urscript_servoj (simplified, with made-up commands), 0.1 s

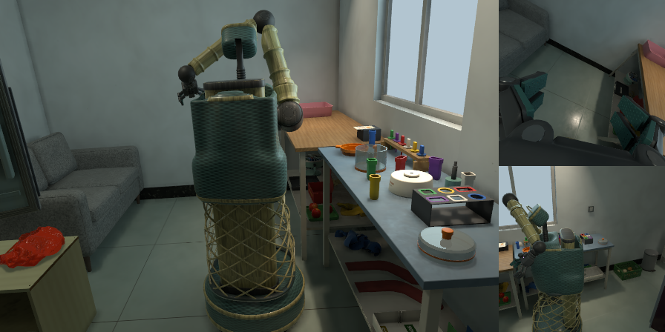R joints 153 -10 100 122 99 82 118, 266 321 333, 75 17 -64, 30 -95 10, 112. Torso joints 506. Base. Camera -1592 -301 547, 94 17 -31, 15 -99 -6
servoj([2.6779, -0.1794, 1.7521, 2.1251, 1.7203, 1.4375, 2.0622])
rq_move(0)
set_torso([0.506])
set_base([0.000, 0.000, 0.0000])

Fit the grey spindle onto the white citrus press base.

servoj([2.6791, -0.1796, 1.7527, 2.1254, 1.7205, 1.4382, 2.0632])
set_base([0.004, 0.000, -0.0026])
